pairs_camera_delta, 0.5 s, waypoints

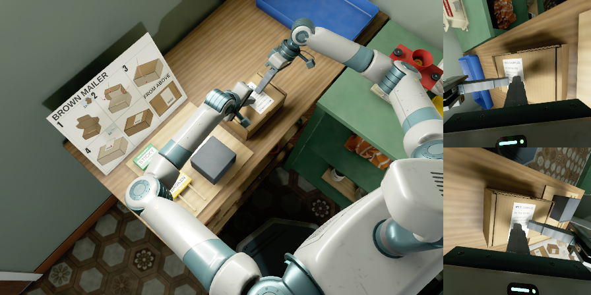R 136 -210 1286, -46 60 65, -53 41 -75, 0. L 106 -170 1271, 44 -16 88, -54 74 40, 0. Base. Camera 2069, 1 -36 -93

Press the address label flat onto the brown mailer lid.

R: position x=-17 y=-12 z=+11 rotation rx=+0.1 ry=+0.0 rz=+0.0 grip=+1 | L: position x=-17 y=-12 z=+12 rotation rx=-0.1 ry=+0.3 rz=+0.3 grip=+1 | base forward=+0 left=+0 turn_left=+0.0
